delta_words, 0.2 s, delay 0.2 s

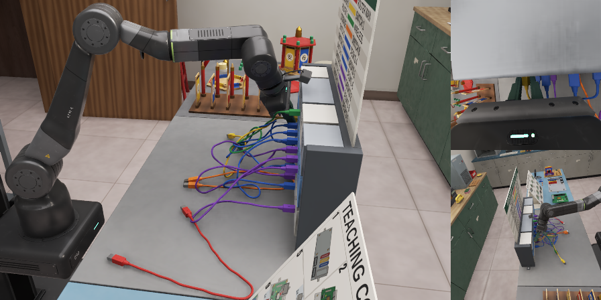R 178 449 1008, 45 81 38, -14 48 -87, 17. Base. Camera 591, 0 48 88, 100 0 0

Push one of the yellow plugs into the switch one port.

R right 3 cw 1 tipright 1 close 16 B500500500
